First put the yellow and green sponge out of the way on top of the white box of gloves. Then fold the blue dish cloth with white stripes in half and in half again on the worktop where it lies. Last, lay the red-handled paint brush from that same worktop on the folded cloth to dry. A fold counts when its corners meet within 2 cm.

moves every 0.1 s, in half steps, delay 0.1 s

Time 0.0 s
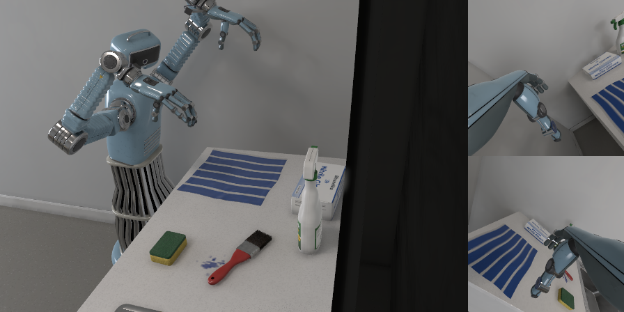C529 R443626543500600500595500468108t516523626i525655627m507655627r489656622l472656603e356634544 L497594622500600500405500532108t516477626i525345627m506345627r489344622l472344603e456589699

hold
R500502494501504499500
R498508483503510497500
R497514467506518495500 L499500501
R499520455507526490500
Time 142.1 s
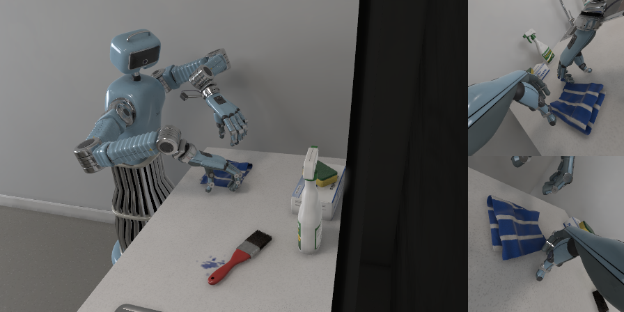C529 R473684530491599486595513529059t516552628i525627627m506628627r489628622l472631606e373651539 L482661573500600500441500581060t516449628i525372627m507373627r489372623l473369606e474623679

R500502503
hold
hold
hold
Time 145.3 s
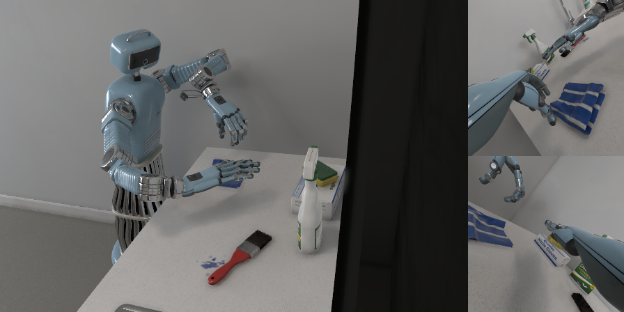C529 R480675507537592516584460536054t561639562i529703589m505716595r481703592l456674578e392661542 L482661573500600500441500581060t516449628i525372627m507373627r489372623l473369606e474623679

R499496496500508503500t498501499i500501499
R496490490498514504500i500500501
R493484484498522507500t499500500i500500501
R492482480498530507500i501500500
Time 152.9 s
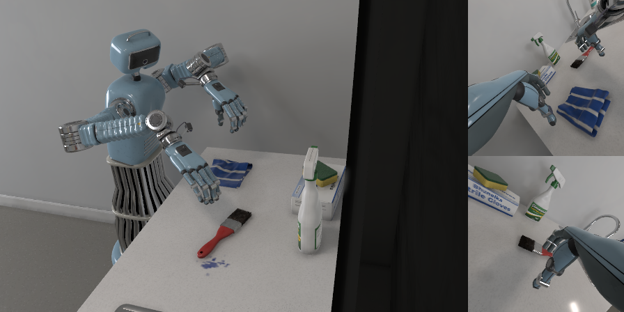C529 R464667501502600499565498424085t516537630i525638628m506639628r489638622l473640607e363634542 L482647576500600500437500578060t516449628i525372627m507373627r489372623l473369606e472617679

R519472433501482499500t500506499i500489500m500489500r500495500l500490499 L502396526500488500500e469442505
R521482428500480497500i500495500m500495500r500495500l500495500 L503396533500484500500
R522498427502482496500t500510500i500496500m500495500r500495500l500497500 L506404544501478499500
R519510427501482499500t500500499i500499500m500500499 L507412557501472499500
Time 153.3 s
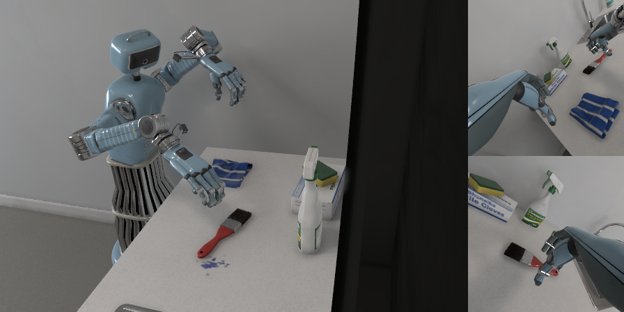C529 R468663486503600501575499433066t516544628i525626627m506627627r489629622l473629606e371640540 L483625582499600499429500570060t516449628i525372627m507373627r489372623l473369606e466605680

R519522435501484499500t500502500i500496500m500498500 L507426565500468500500
R516530447500486497500t500503500i500499500 L508446572500464500500
R511530459499490499500 L509466574500464500500
R508524473497494500500t500504500 L508480570501464499500e485474528
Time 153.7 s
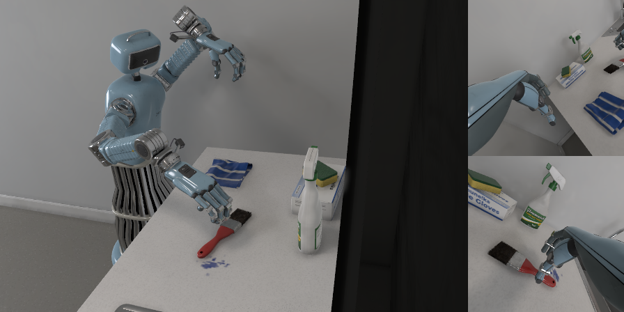C529 R472668474504600505582499443059t516549628i525623627m506625627r489625622l473629606e386646540 L485611596500600499414500550060t516449628i525372627m507373627r489372623l473369606e460596684

R505514485t501500500 L508490561501470499500
R500506494t500505500i500496500m500497500 L504498545503478500500
Rt500502500i500501500m501500500 L503502527501486501500
R499500499500500500500t500503500i500498500m500499500 L502502511
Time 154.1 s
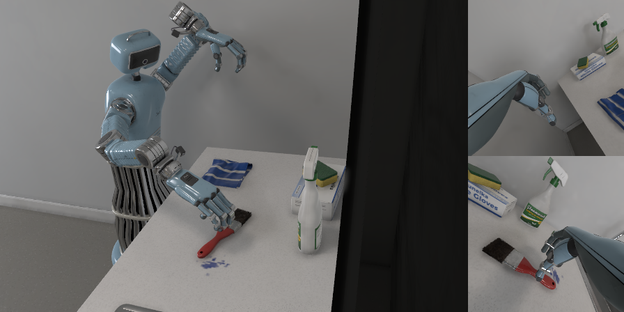C529 R473671471504600504583499445054t516552628i525622627m506624627r489625622l473629606e391647541 L486609608500600499405500532060t516449628i525372627m507373627r489372623l473369606e458592690

Rt500500499i500503500m500501500
hold
R500498503i500502500m500501500
Rt500499500
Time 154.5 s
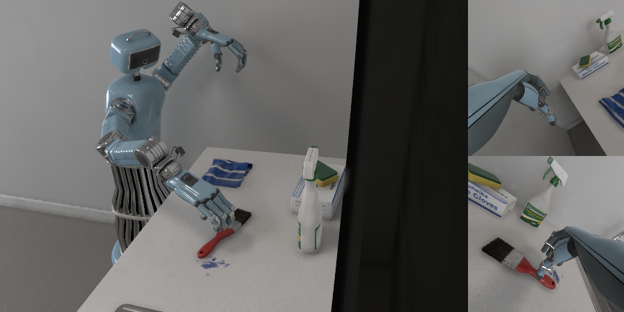C529 R473671471504600504584499445053t516555628i525624627m507624627r489625622l473629606e392647541 L486609608500600499405500531060t516449628i525372627m507373627r489372623l473369606e458592690

hold
hold
R500514500
R503528500
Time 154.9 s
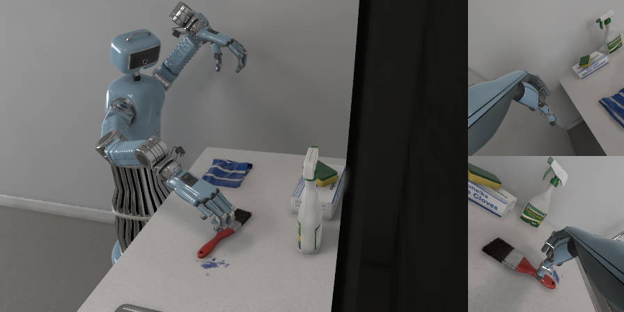C529 R473671471504600504583499445054t516554628i525625627m507625627r489625622l473629606e391647541 L486609608500600500405500531060t516449628i525372627m507373627r489372623l473369606e458592690

R503536500
R501536501
R501536501
R500534500
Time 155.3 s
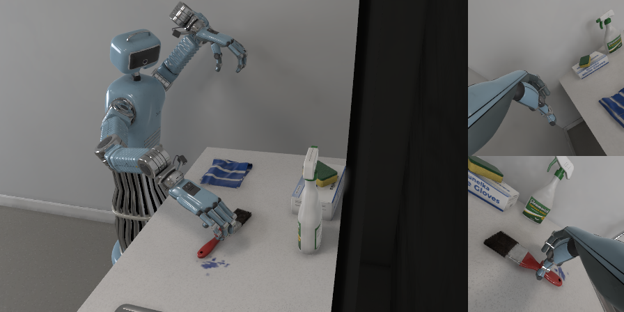C529 R473679471504600504583499445054t516554628i525625627m507625627r489625622l473629606e390651541 L486609608500600500405500531060t516449628i525372627m507373627r489372623l473369606e458592690

R499532501
R499526501
R499514501
hold
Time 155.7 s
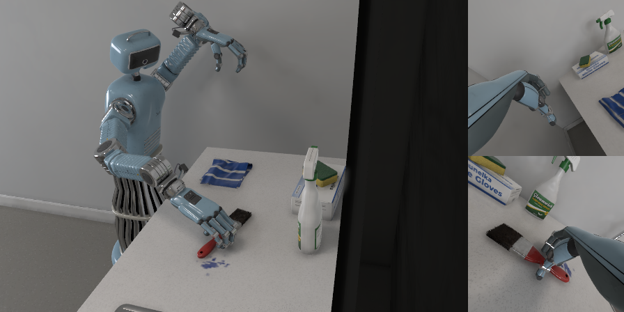C529 R473685471504600504584499445054t516554628i525625627m507625627r489625622l473629606e388654541 L486609608500600499405500531060t516449628i525372627m507373627r489372623l473369606e458592690

hold
hold
hold
hold
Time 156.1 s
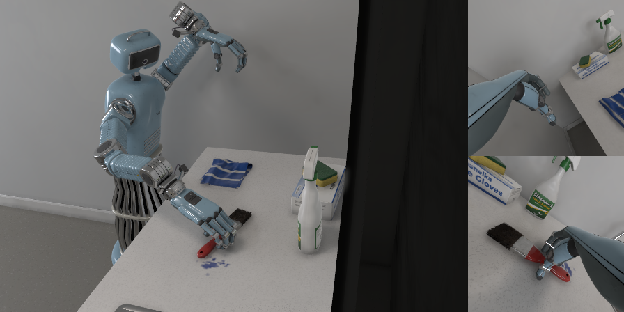C529 R473686471504600504584499445054t516554628i525625627m507625627r489625622l473629606e388654541 L486609608500600499405500531060t516449628i525372627m507373627r489372623l473369606e458592690

R501498501
hold
hold
hold
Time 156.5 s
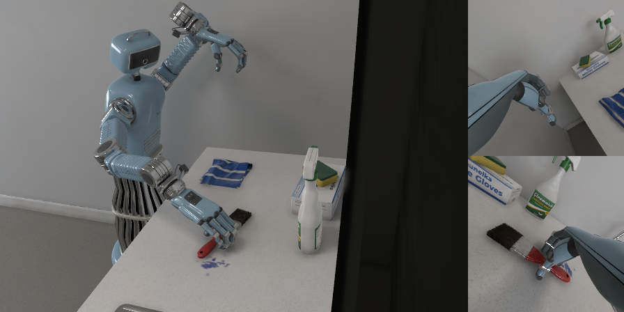C529 R473685471504600504583499445054t516554628i525625627m507625627r489625622l473629606e388654541 L486609608500600500405500531060t516449628i525372627m507373627r489372623l473369606e458592690

Rt500505500i500495500m500495500r500495500l500495500
hold
Ri500495500m500495500r500495500l500495500
Rt500504499i500495500m500495500r500495500l500495500
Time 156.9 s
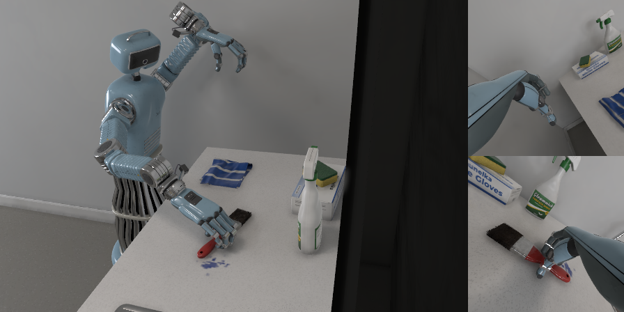C529 R473685471504600504583499445046t516558628i525620627m507621627r489621622l473624606e388654541 L486609608500600500405500531060t516449628i525372627m507373627r489372623l473369606e458592690

Rt500504499i500495500m500495500r500495500l500495500
Rt500504499i500495500m500495500r500495500l500495500
Rt500505499i500495500m500495500r500495500l500495500
Rt500505499i500495500m500495500r500495500l500495500
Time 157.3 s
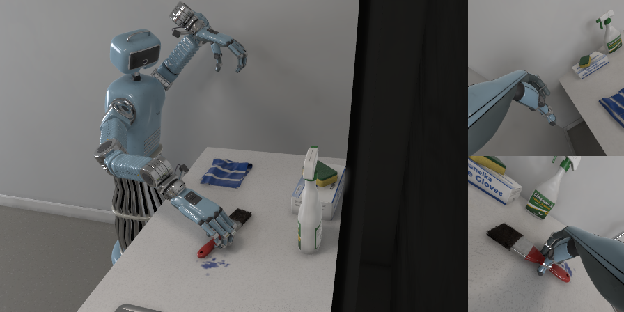C529 R473685471504600504583499445035t517563627i525615627m506615627r489615622l472618606e388654541 L486609608500600500405500531060t516449628i525372627m507373627r489372623l473369606e458592690

Rt500505500i500495500m500495500r500495500l500495500
Rt499505501i500495500m500495500r500495500l500495500
Rt500504500i500495500m500495500r500495500l500495500
Rt500503501i500500499m500495500r500495500l500495500
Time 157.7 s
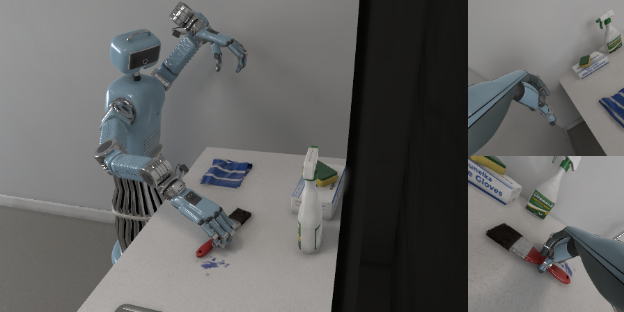C529 R473685471504600504583499445023t516569627i525610628m506609628r489609622l472612606e388654541 L486609608500600500405500531060t516449628i525372627m507373627r489372623l473369606e458592690

Rt500499499i500501500m500495500r500495500l500495500
Rm500495500r499500500l500495500
Rt500502500i500497500m500500499r499500500
Rt500508499i499494499m500500499r500499500
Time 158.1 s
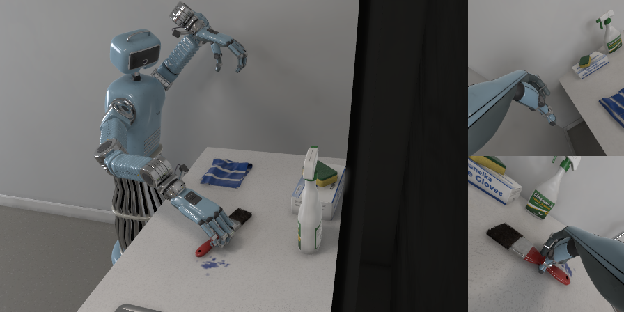C529 R473685471504600504583499445023t516568627i525610627m506603628r488606622l472606606e388654541 L486609608500600499405500531060t516449628i525372627m507373627r489372623l473369606e458592690

Rt501511499i499493499m500500499
hold
Ri499493499m500497499
Rt501508498
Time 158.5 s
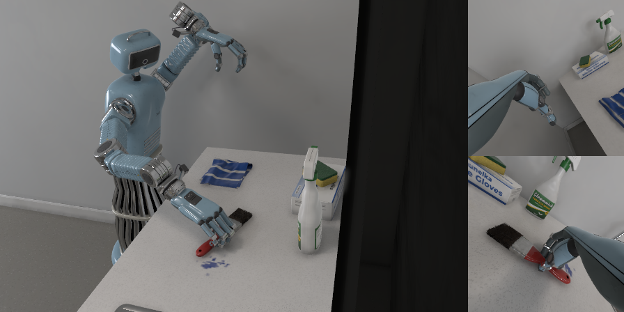C529 R473685471504600504583499445019t516572628i525609627m507605627r489605622l472605606e388654541 L486609608500600499405500531060t516449628i525372627m507373627r489372623l473369606e458592690

hold
Rt501509498
Ri500493499
Rt501510497
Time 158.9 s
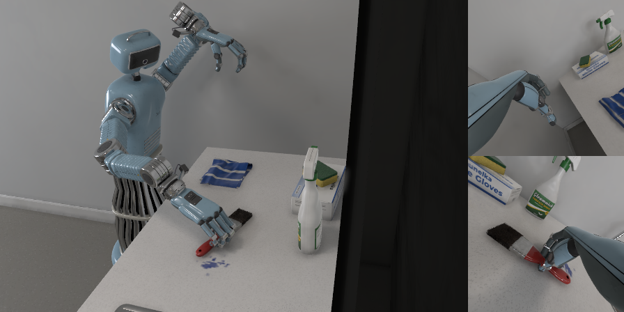C529 R473685471504600504583499445019t516572628i524609627m507605627r489605622l472605606e388654541 L486609608500600500405500531060t516449628i525372627m507373627r489372623l473369606e458592690

Rr500498500
hold
hold
hold
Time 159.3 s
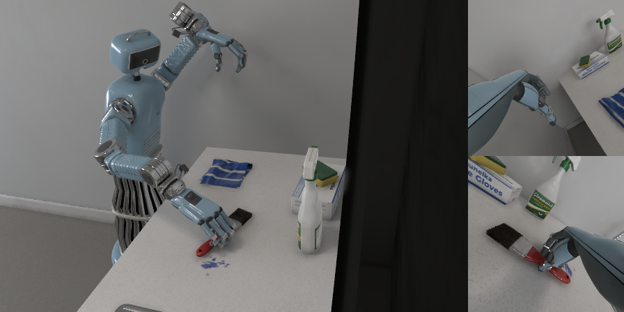C529 R473685471504600504583499445018t516572628i525609627m507605627r489605622l472605606e388654541 L486609608500600499405500531060t516449628i525372627m507373627r489372623l473369606e458592690

hold
hold
hold
hold
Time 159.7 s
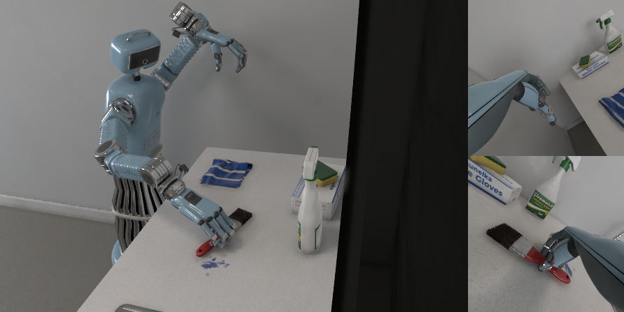C529 R473685471504600504583499445018t516572628i525609627m507605627r489605622l472605606e388654541 L486609608500600500405500531060t516449628i525372627m507373627r489372623l473369606e458592690

R498490504500502500500
R498472510500504500500
R497454520500506500500
R498440530500510500500
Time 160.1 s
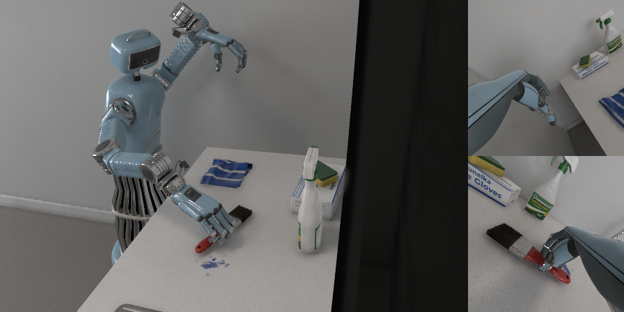C529 R473682472504600504582499443018t516572628i525609627m507605627r489605622l472605606e387653540 L486609608500600500405500531060t516449628i525372627m507373627r489372623l473369606e458592690

R496438542500514500500
R494440555499518501500
R491448572499524501500e455458499
R490454586500528500500
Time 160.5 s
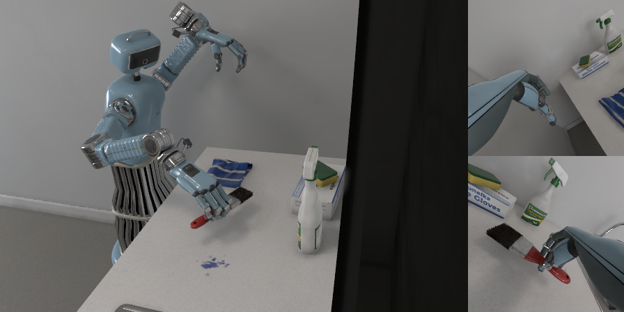C529 R472669482503600502575499433018t516572628i525609627m507605627r489605622l472605606e380647540 L486609608500600500405500531060t516449628i525372627m507373627r489372623l473369606e458592690

R490462595501532501500
R490470597501534501500
R491478599501534501500
R491488599500534503500
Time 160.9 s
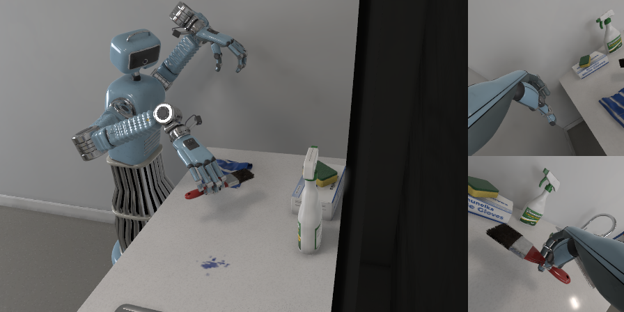C529 R470662502504600500556498417018t516572628i525609627m507605627r489605622l472605606e374640540 L486609608500600500405500531060t516449628i525372627m507373627r489372623l473369606e458592690

R491500599501534504500
R491510599503534503500
R493518592503530503500e563510506
R495520579503526503500e554502507
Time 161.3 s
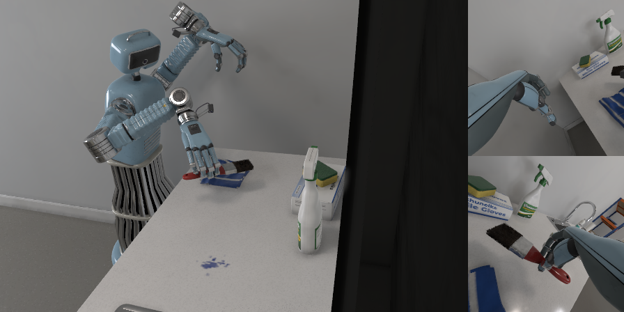C529 R468663523503600499533498406018t516572628i525609627m507605627r489605622l472605606e383643540 L486609608500600500405500531060t516449628i525372627m507373627r489372623l473369606e458592690

R495522571503524503500e549482511
R497522569501522504500e541446517 Le501500501
R497522569501522504500e536422524 Le501502501
R494522566503522503500e539422529
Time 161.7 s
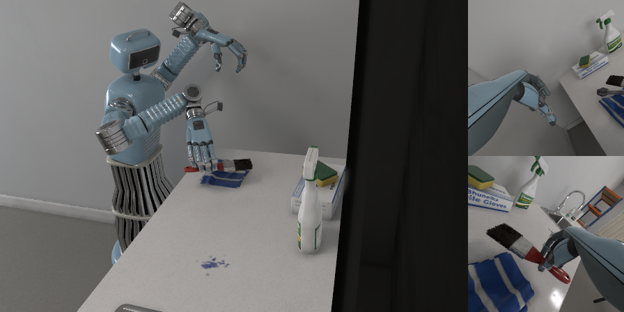C529 R467668538501600498515498401018t516572628i525609627m507605627r489605622l472605606e393638543 L486609608500600500405500531060t516449628i525372627m507373627r489372623l473369606e458592690

R493518554501520501500e536436529
R496510539501516501500e526454522
R496504523e515476513
Re504492504
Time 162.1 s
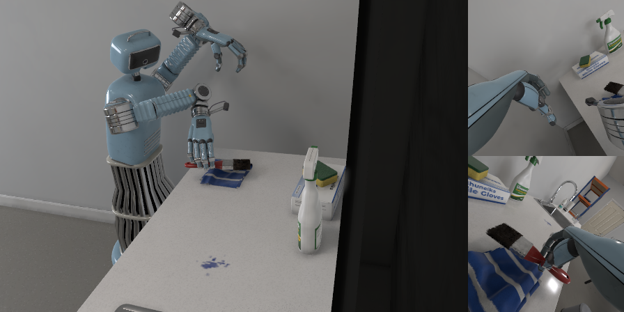C529 R465671549500600498502498400018t516572628i525609627m507605627r489605622l472605606e400624548 L486609608500600500405500531060t516449628i525372627m507373627r489372623l473369606e458592690

Rt501510497m500498500
hold
R501500501
R497514500e499496501
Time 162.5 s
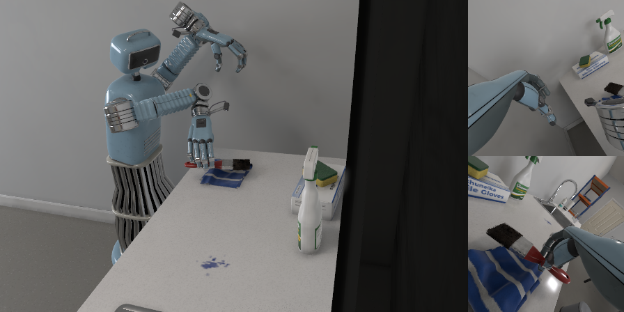C529 R465671549500600499502499400018t516572628i525609628m507605627r489605622l472605606e401623549 L486609608500600500405500531060t516449628i525372627m507373627r489372623l473369606e458592690

R496528498e496492501
R493534498e500496503
R494536500e497496500
R494530503e501498501
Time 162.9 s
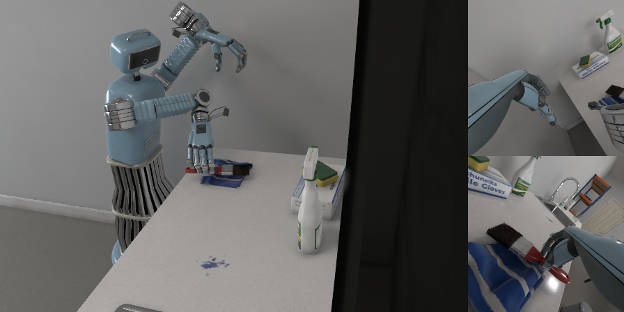C529 R464678549500600499502499400018t516572628i525609628m507605627r489605622l472605606e400622549 L486609608500600499405500531060t516449628i525372627m507373627r489372623l473369606e458592690

R497518506
R498512507
R498510507i499492498m500496499
R500506506
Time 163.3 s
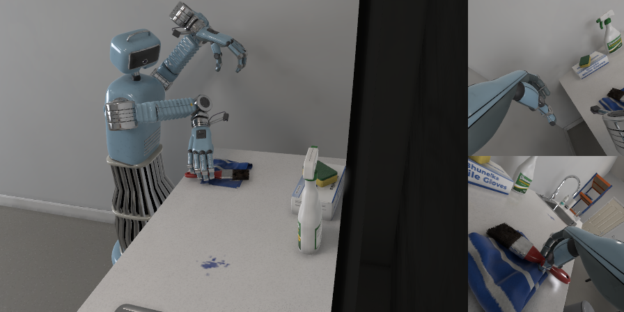C529 R464682550500600499502499400018t516572628i525609628m507605627r489605622l472605606e401623549 L486609608500600499405500531060t516449628i525372627m507373627r489372623l473369606e458592690

hold
hold
hold
Rt500508498i499494499m499498499r500499500l500501500
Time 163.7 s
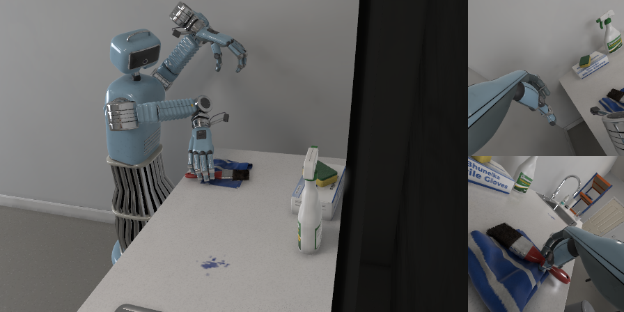C529 R464683550500600499502499400018t516572628i525608627m507605627r489605622l472605606e401623549 L486609608500600499405500531060t516449628i525372627m507373627r489372623l473369606e458592690

Rt500501500i499500500m499504500r500505500l500507501
Rt500493500i500507500m500509500r500510500l500513500
Rt501490499i500510500m500509500r500509501l501513499
Rt501490498i501509500m500510500r500510500l500511499
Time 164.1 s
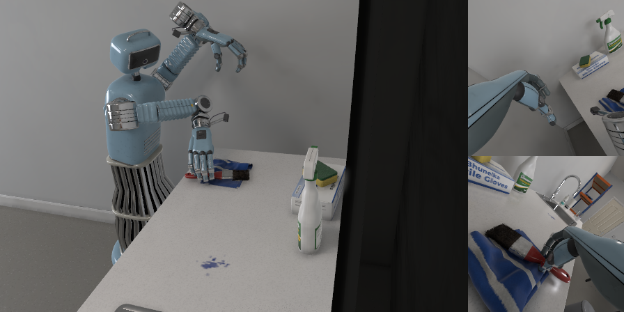C529 R464683550500600499502499400025t516569628i524612627m506610627r489612623l472614607e401623549 L486609608500600499405500531060t516449628i525372627m507373627r489372623l473369606e458592690

Rt499488499i500504500
Rt500498500
Rt500501499
Rt501504498
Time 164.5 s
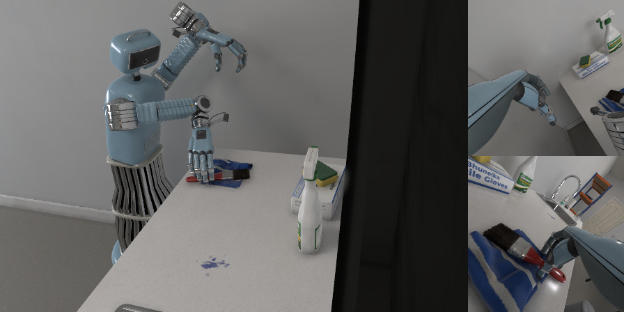C529 R464683550500600499502499400044t516557629i525618627m506618627r489619623l472622606e401623549 L486609608500600499405500531060t516449628i525372627m507373627r489372623l473369606e458592690

Rt500501499
hold
hold
hold
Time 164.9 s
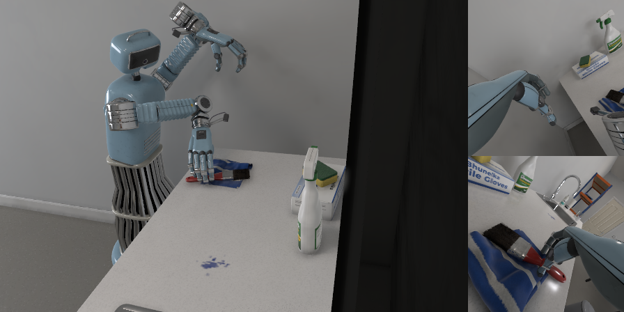C529 R464683550500600499502499400042t516560627i525618627m506618627r489619623l472622606e401623549 L486609608500600499405500531060t516449628i525372627m507373627r489372623l473369606e458592690

hold
hold
hold
R500490500
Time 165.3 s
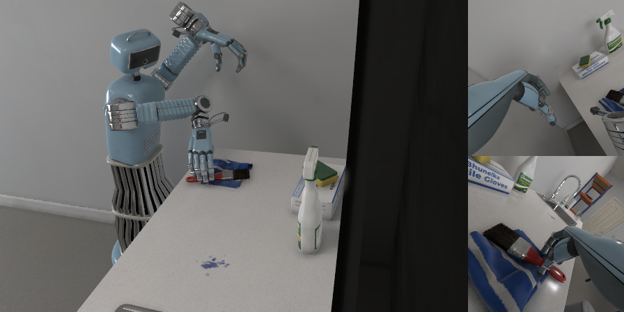C529 R464683550500600499502499400042t516560627i525618627m506618627r489619623l472622606e401623549 L486609608500600499405500531060t516449628i525372627m507373627r489372623l473369606e458592690

R499472499e491478505
R497456497e488470508
R497448497e487480504
R496448490499494499500e477492497
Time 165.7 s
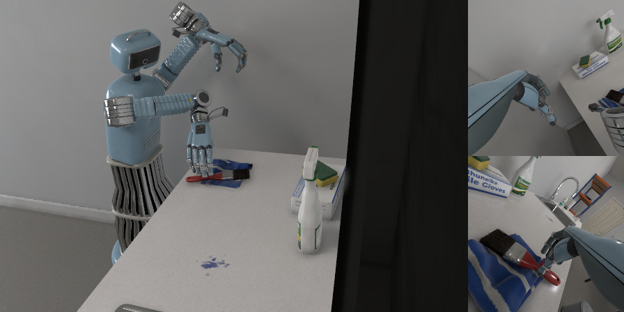C529 R464676550500600499502499400042t516560627i525618627m506618627r489619623l472622606e400619550 L486609608500600499405500531060t516449628i525372627m507373627r489372623l473369606e458592690

R492450477496484498500e458494490
R488460467494474497500
R486476461495468494500
R484488457495466494500
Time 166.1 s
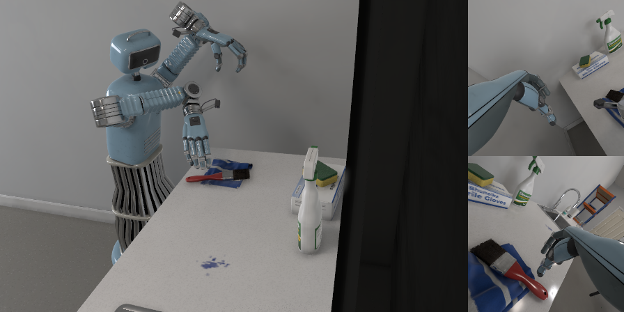C529 R462667544502600496516496401042t516560627i525618627m506618627r489619623l472622606e391618548 L486609608500600499405500531060t516449628i525372627m507373627r489372623l473369606e458592690

R486492456493466496500
R484490457493466496500
R484490457495464494500
R484490457493464493500
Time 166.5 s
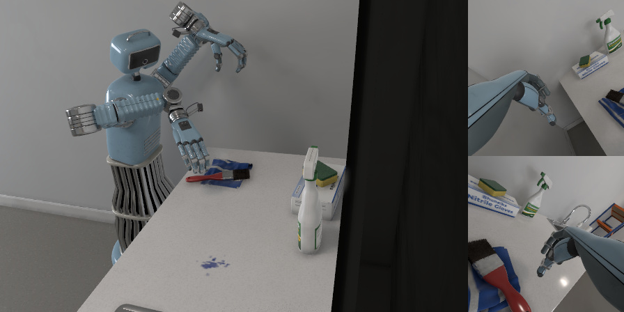C529 R459665534507600493541491409042t516560627i525618627m506618627r489619623l472622606e371622545 L486609608500600499405500531060t516449628i525372627m507373627r489372623l473369606e458592690

R483492456493466493500
R483492456495466494500
R484492457495466494500
R484492457495464494500
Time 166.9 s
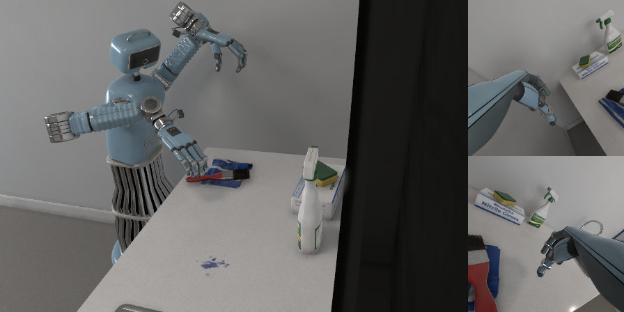C529 R456663524513599491563485424042t516560627i525618627m506618627r489619623l472622606e352627547 L486609608500600499405500531060t516449628i525372627m507373627r489372623l473369606e458592690

R484492454495464494500e446524518
R484490454495466494500
R484490454495466494500
R484492457495466494500
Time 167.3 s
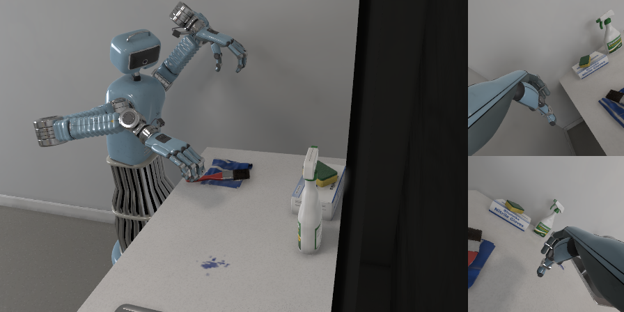C529 R453661515519598491581479445042t516560627i525618627m506618627r489619623l472622606e340632551 L486609608500600499405500531060t516449628i525372627m507373627r489372623l473369606e458593690

R484490457493468493500
R486492461493474496500
R491492473494480497500
R496494484497486497500
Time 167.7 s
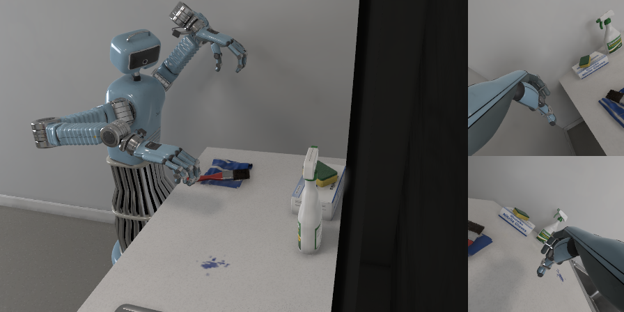C529 R450659506524597491590474465042t516560627i525618627m506618627r489619623l472622606e337634552 L486609608500600499405500531060t516449628i525372627m507373627r489372623l473369606e458593690

hold
hold
hold
hold
